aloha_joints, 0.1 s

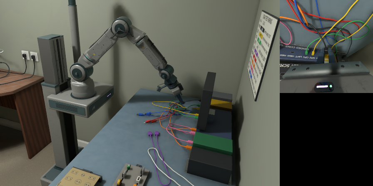R joints -6 38 6 101 22 14 -36, 668 145 96, 43 23 -87, -43 90 3, 12. Torso joints 521. Base. Camera 838 -1073 710, -31 85 -43, 93 36 3
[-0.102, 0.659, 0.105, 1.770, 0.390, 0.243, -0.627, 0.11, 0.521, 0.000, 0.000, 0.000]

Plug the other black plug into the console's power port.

[-0.388, 0.718, -0.211, 1.687, 0.435, 0.251, -0.292, 0.00, 0.521, 0.000, 0.000, 0.000]
